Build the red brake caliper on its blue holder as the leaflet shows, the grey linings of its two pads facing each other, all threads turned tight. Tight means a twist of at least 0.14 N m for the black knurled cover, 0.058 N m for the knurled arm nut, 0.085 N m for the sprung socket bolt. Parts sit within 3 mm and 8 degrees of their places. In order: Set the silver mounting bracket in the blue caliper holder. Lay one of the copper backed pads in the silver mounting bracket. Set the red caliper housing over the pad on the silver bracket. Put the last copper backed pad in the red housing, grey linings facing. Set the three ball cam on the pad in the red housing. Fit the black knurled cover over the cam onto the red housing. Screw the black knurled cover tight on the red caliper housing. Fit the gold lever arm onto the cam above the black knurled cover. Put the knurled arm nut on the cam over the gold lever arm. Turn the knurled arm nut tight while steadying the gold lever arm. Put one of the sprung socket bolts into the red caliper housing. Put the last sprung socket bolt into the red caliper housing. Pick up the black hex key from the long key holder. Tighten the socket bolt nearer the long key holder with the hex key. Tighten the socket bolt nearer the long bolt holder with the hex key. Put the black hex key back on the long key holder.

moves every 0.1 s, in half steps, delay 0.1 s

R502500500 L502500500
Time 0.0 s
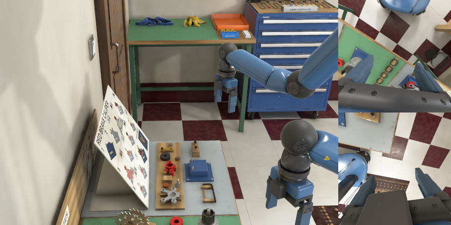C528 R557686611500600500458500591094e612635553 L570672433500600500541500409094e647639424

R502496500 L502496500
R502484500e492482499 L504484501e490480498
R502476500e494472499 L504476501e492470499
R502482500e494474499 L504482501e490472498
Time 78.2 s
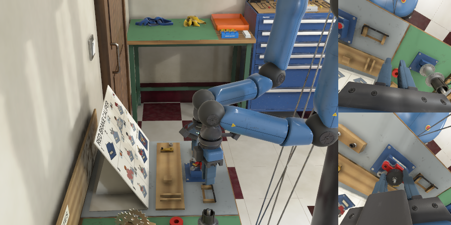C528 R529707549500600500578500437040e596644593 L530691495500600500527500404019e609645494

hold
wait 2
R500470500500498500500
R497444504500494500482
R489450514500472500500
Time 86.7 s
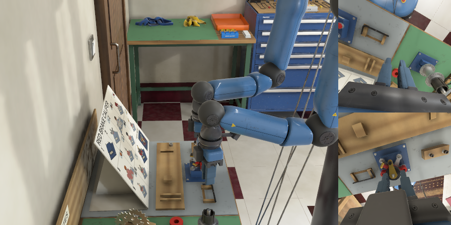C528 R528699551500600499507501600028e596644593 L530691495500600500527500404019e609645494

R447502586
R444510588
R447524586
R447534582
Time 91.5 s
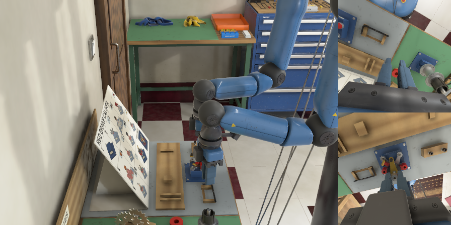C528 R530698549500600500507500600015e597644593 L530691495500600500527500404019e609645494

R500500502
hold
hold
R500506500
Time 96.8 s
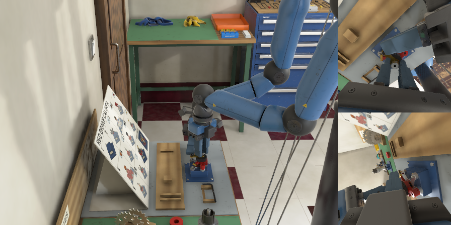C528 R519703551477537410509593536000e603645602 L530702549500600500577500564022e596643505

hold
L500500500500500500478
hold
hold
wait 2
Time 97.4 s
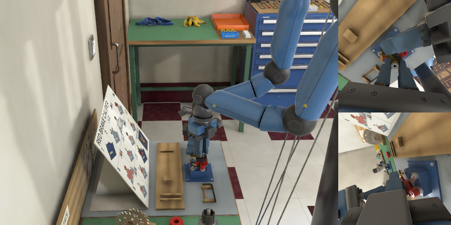C528 R519703551477537410509593536000e603645602 L530703549500600500577500564016e596643505

hold
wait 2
L500498500500546500504
L500498500500592500500
L500500500500604500500
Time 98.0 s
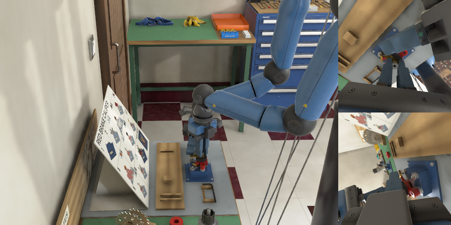C528 R519703551477537410509593536000e603645602 L530702549500600500585500552016e596643505

L500500500500606500500
L500498500500606500500
L500498500500606500500
L500500500500606500500
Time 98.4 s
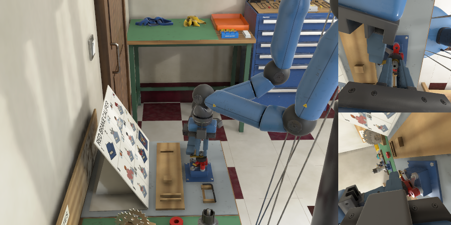C528 R519703551477537410509593536000e603645602 L530702549500600500599500484016e596643505

L500500500500606500500
L500500500500606500500
L500500500500608500500
L500498500500608500500
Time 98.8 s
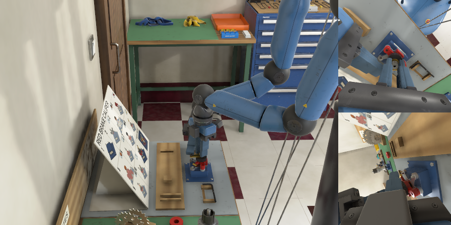C528 R519703551477537410509593536000e603645602 L529703549500600500547500412016e596643505

L500498500500606500500
L500500500500606500500
L500500500500606500500
L500500500500606500500
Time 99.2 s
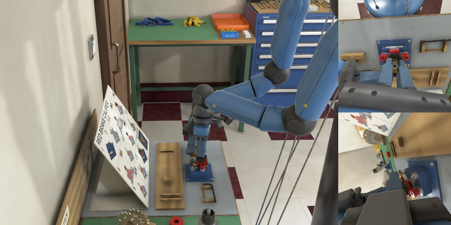C528 R519703551477537410509593536000e603645602 L529703549500600500468500405016e596643505

L500498500500606500500
L500498500500608500500
L500500500500608500500
L500500500500606502500
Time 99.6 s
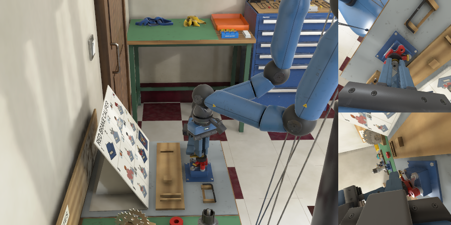C528 R519703551477537410509593536000e603645602 L529702549500600500409500459016e596643505

L500500500500606502500
L500498500500606500500
L500498500500606500500
L500500500500606500500
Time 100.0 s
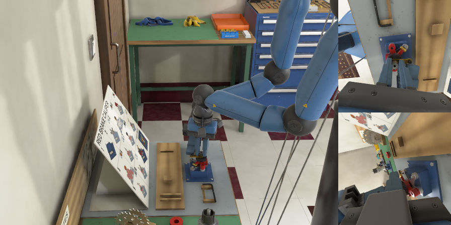C528 R519703551477537410509593536000e603645602 L529703549500600500408500538016e596643505

L500500500500608500500
L500500500500608500500
L502500500500606500500
L502498500500606500500
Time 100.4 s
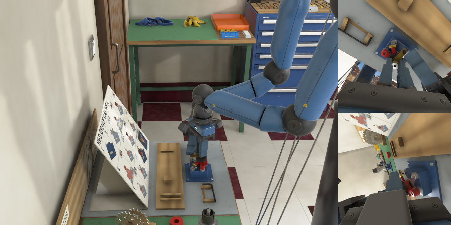C528 R519703551477537410509593536000e603645602 L529703549500600500465500594016e596643505

L500498500500600500500
L500500500500562500500
hold
hold
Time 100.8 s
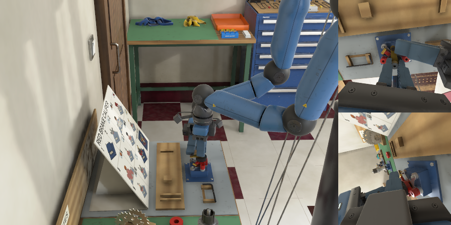C528 R519703551477537410509593536000e603645602 L529703549500600500528500596016e596643505

hold
L500498500500500500510
L500498500500500500504
L500500500
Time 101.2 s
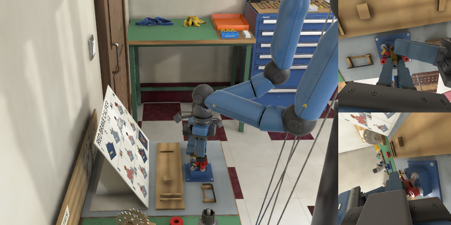C528 R519703551477537410509593536000e603645602 L529703549500600500532500595016e596643505

hold
hold
hold
L500498500500476500500
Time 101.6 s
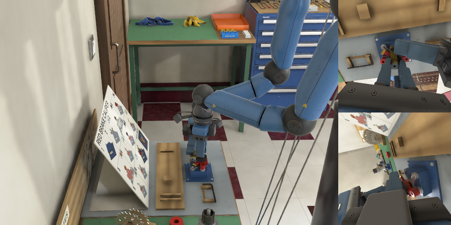C528 R519703551477537410509593536000e603645602 L529703549500600500531500595020e596643505

L500498500500432500500
L500498500500402500500
L502500498500394500500
L502500498500394500500
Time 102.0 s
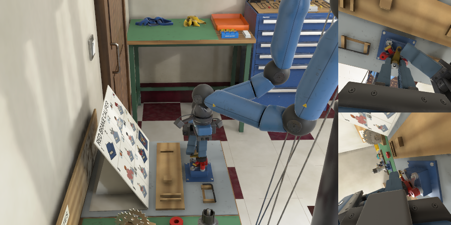C528 R519703551477537410509593536000e603645602 L529702549500600500477500597020e596643505

L500500500500394500500
L500500500500394500500
L500500500500392500500
L500498500500392500500
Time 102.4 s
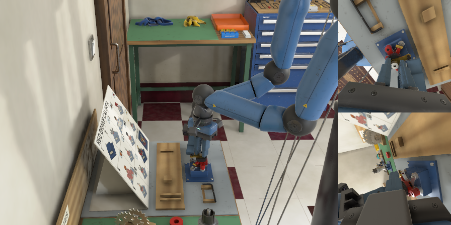C528 R519703551477537410509593536000e603645602 L530702549500600500419500559020e596643505

L500498500500394500500
L500500500500394500500
L500500500500394500500
L500500500500392500500
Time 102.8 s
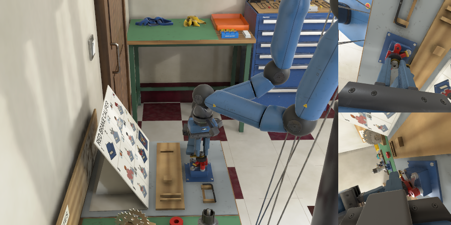C528 R519703551477537410509593536000e603645602 L529702549500600500404500471020e596643505

L500500500500392500500
L502500500500394500500
L502498500500394500500
L500498500500394500500
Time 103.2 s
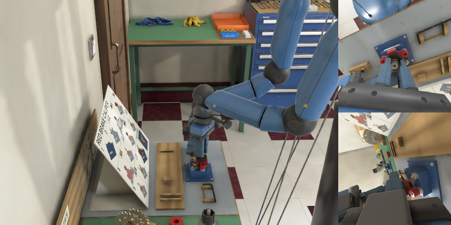C528 R519703551477537410509593536000e603645602 L530702549500600500456500410020e596643505

L500500500500392500500
L500500500500392500500
L500500500502394500500
L500500500502394500500
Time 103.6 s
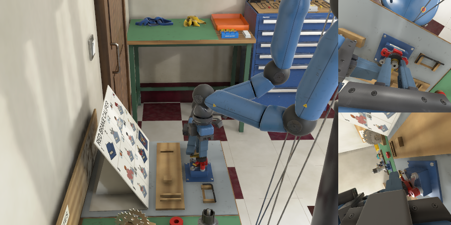C528 R519703551477537410509593536000e603645602 L530702549500600500536500407020e596643505

L500500500500392500500
L500498500500392500500
L500498500500394500500
L500500500500394500500
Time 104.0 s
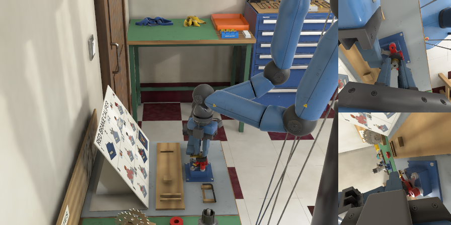C528 R519703551477537410509593536000e603645602 L529702549500600500593500462020e596643505

L500500500500394500500
L502500500500394500500
L502500500500392500500
L500500500500416500500
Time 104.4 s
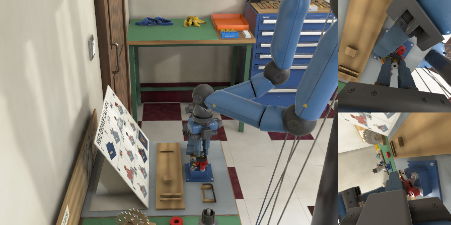C528 R519703551477537410509593536000e603645602 L530702549500600500591500542020e596643505

L500500500500462500500
hold
hold
L500498500500500500491
hold
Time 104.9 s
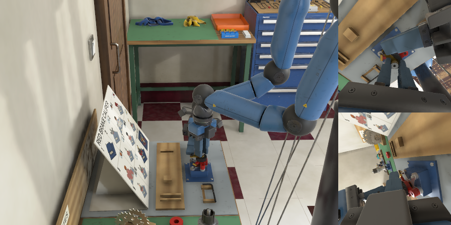C528 R519703551477537410509593536000e603645602 L530703549500600500576500565020e596643505

hold
hold
hold
hold
L500500500500524500494
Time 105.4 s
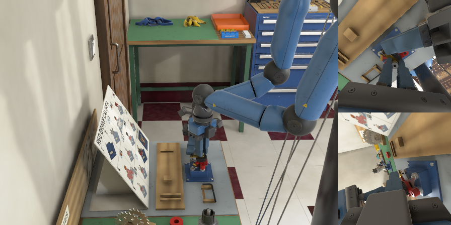C528 R519703551477537410509593536000e603645602 L530702549500600500576500565016e596643505

L500502500500568500500
L500502500500598500500
L500502500500606500500
L500502500500606500500
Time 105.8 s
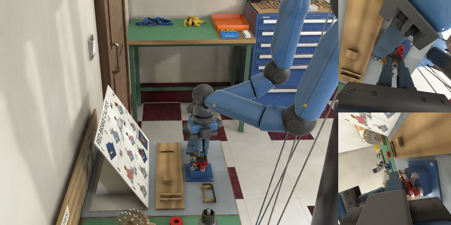C528 R519703551477537410509593536000e603645602 L530702549500600500599500516016e596643505

L500502498500606500500
L500502498500606500500
L500502500500608500500
L500502500500608500500
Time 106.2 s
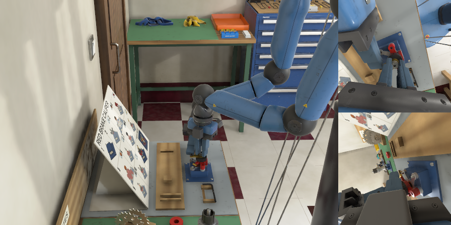C528 R519703551477537410509593536000e603645602 L530702549500600500585500448016e596643505

L500502500500606500500
L500502500500606500500
L500502500500608500500
L500502500500608500500
